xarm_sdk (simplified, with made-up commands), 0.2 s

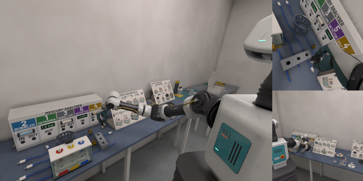R 460 -603 145, -13 4 -99, 87 -48 -13, 15, tips 15 32 124, 24 60 126, 7 62 125, -10 43 56, -22 41 51. Base. Camera 398 223 685, -19 -93 -33, -98 17 7
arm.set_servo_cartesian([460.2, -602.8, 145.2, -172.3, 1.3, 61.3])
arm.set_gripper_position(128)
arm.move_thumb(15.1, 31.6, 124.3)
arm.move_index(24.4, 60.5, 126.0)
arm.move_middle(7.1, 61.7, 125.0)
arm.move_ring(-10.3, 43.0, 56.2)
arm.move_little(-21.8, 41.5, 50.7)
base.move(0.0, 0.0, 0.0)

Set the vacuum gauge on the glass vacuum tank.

arm.set_servo_cartesian([466.9, -590.5, 151.1, -172.8, 1.6, 57.8])
arm.set_gripper_position(1)
arm.move_thumb(18.6, 53.4, 116.4)
arm.move_index(21.9, 47.7, 121.7)
arm.move_middle(6.1, 52.0, 121.0)
arm.move_ring(-10.6, 42.5, 55.8)
arm.move_little(-21.3, 41.0, 51.5)
